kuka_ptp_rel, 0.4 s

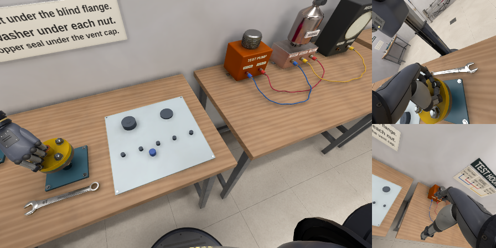R joints 132 60 -86 102 -86 97 -138, 479 -293 508, 0 0 -100, 100 0 0, 96, tips 15 -12 123, 21 106 124, 4 106 125, -13 107 122, -28 104 102. L joints 83 67 -98 82 122 -95 -132, 431 392 109, 7 -9 -99, 79 62 0, 8, tips 22 -30 107, 18 -61 109, 7 -45 63, -10 -43 55, -22 -42 50. Torso joints 748. Camera 124 -14 606, 60 -10 -79, -17 -99 0

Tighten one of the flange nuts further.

R: PTP_REL {A1 -0.09, A2 0.11, A3 -0.04, A4 -0.10, A5 -0.04, A6 -0.09, A7 -0.18}
L: PTP_REL {A1 -0.01, A2 -0.18, A3 0.00, A4 -0.10, A5 -0.01, A6 0.02, A7 0.09}
L: GRIP(15.7)
L: SET_thumb({thumb_x -2.7, thumb_y 3.9, thumb_z 0.0})
L: SET_index({index_x -1.2, index_y -8.0, index_z -0.6})
L: SET_middle({middle_x 0.0, middle_y 1.0, middle_z 5.1})
L: SET_ring({ring_x 0.3, ring_y 1.3, ring_z 2.5})
L: SET_little({little_x -0.2, little_y 1.0, little_z 2.5})
